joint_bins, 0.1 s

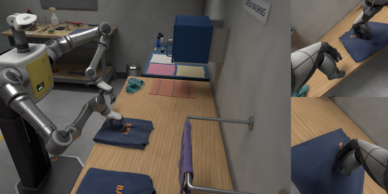R joints 47 30 -75 113 16 -83 79, 563 3 828, 0 -1 -100, 98 20 0, 30, tips 15 27 135, 25 74 135, 6 74 135, -11 74 131. L joints 97 61 -147 144 -6 -65 135, 455 193 906, 6 -1 -100, -99 15 -6, 40, tips 14 -23 134, 25 -79 136, 6 -79 135, -11 -79 131. Torso joints 742. Base. Camera 885 -1125 1749, -11 85 -51, 99 13 1

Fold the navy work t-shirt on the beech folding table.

128 128 128 128 128 128 128 75 128 128 128 128 128 128 128 128 128 128 128 128 128 128 128 128 128 128 128 99 128 128 128 128 128 128 128 128 128 128 128 128 128 128 128 128
